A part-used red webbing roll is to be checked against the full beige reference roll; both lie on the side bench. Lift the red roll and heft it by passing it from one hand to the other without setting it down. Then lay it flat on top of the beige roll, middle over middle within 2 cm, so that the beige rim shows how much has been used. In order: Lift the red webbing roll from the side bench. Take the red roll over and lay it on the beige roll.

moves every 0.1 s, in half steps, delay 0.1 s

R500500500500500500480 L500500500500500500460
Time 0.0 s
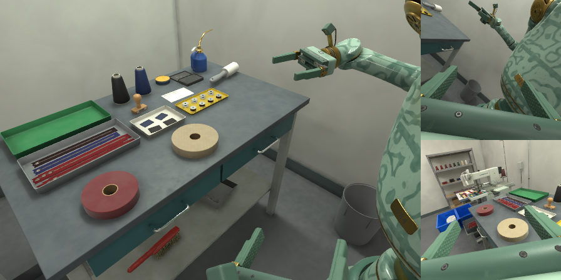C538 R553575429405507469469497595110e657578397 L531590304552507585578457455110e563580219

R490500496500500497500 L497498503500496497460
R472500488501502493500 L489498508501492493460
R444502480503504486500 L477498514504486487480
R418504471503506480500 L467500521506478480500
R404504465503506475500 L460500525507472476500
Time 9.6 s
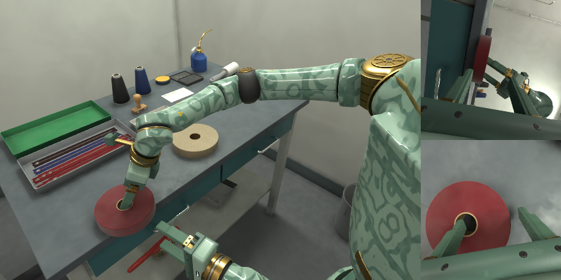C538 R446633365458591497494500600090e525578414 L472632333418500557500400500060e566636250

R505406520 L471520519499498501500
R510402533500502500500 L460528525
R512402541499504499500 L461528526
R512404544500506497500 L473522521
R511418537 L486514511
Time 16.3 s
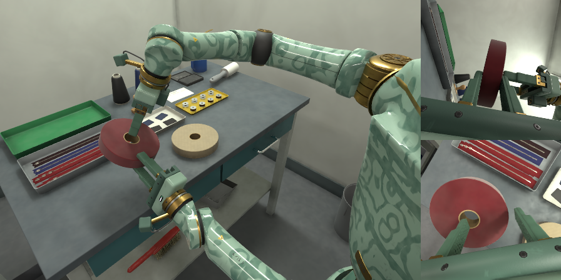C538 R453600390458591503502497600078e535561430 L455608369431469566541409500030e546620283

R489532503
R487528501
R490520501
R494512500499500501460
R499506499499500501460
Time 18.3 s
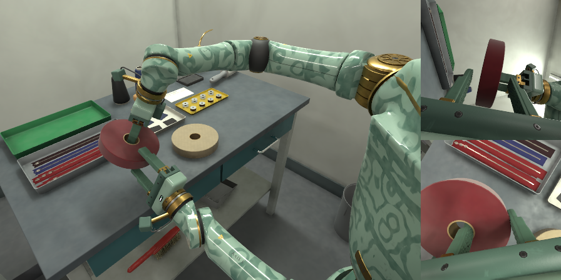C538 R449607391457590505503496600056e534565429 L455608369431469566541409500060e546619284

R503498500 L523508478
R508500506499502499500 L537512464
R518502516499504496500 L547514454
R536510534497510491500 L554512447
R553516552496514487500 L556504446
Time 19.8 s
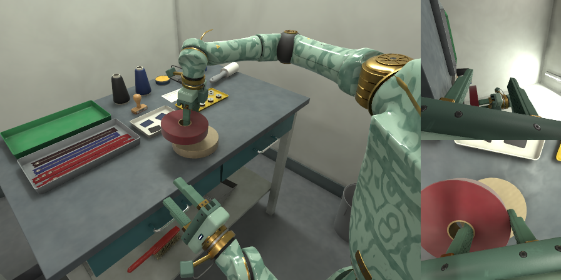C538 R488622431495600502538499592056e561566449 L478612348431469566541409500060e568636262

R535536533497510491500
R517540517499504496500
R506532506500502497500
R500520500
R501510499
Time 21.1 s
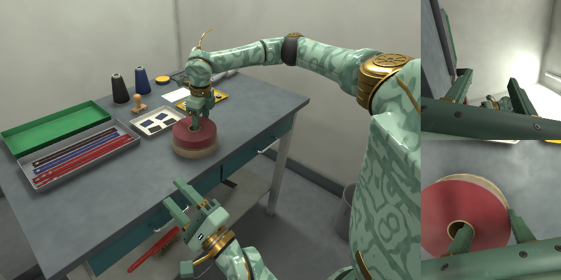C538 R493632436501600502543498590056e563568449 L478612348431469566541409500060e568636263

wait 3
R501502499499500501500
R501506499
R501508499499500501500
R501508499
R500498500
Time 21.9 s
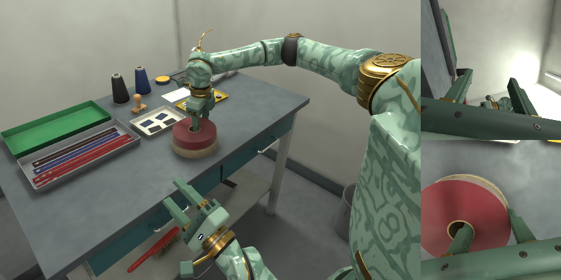C538 R493633436500600500543500590056e564569449 L478612348431469566541409500060e568636263

hold
hold
hold
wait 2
R501498499500500500520
hold
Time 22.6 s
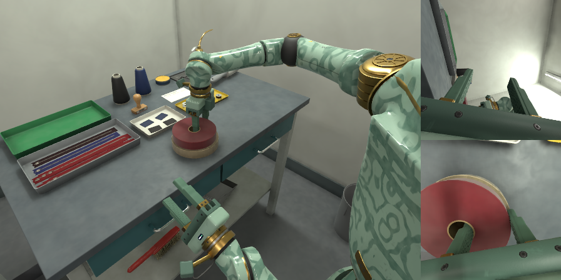C538 R493633436500600501543499590056e564568449 L478612348431469566541409500060e568636263

hold
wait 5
R503500500
hold
hold
hold
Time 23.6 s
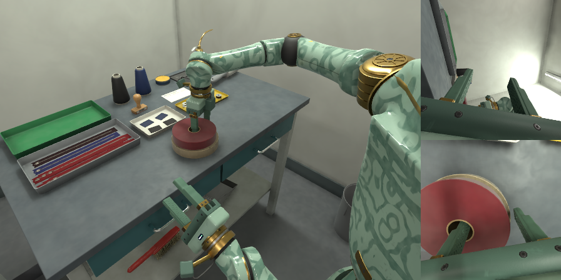C538 R493633436500600500543499590076e564568449 L478612348431469566541409500060e568636263

R500490500
R501480499
R504464499500500503500
R507450496503500506500
R516440490507500510500
R526438483511500517500
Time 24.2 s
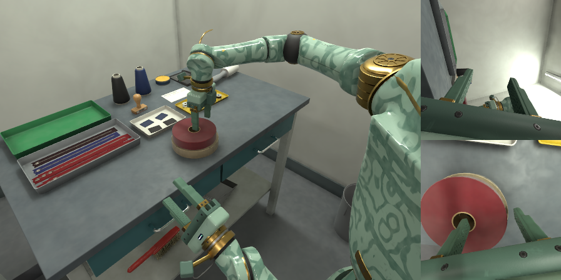C538 R494624435497600502543499590076e568565451 L478612348431469566541409500060e568636263

R533438479514500523500
R536440479514500523500
R528454483511500517500
R517472489507500510500
R507486493503500506500
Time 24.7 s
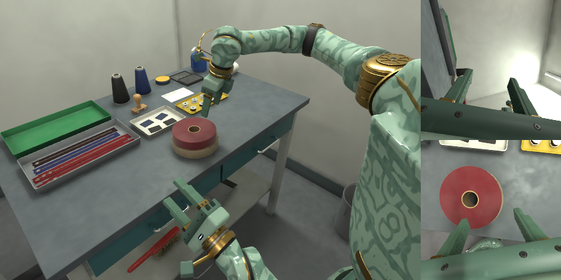C538 R501610431479597513543497590076e580562454 L478612348431469566541409500060e568636262

R503494497
R501498501500500500500
hold
hold
hold
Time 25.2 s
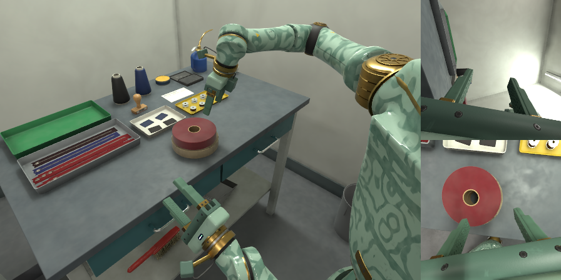C538 R502609431477596514543497590076e580562454 L478612348431469566541409500060e568636263

hold
hold
hold
hold
hold
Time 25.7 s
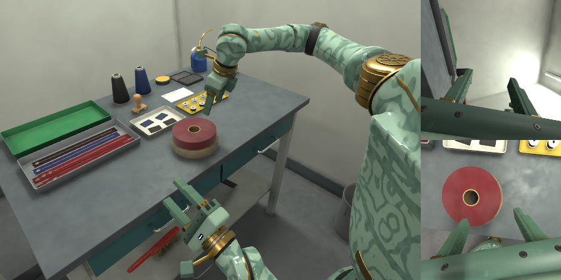C538 R502609431478596514543497590076e580562454 L478612348431469566541409500060e568636263

hold
hold
hold
hold
hold
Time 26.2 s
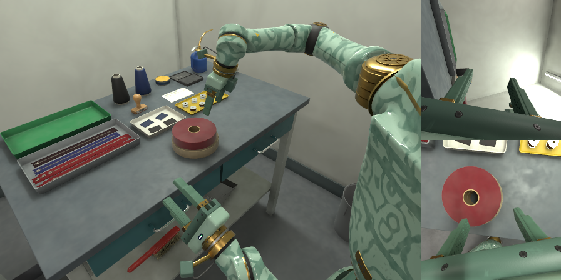C538 R502609431478596514543497590076e580562454 L478612348431469566541409500060e568636263

done
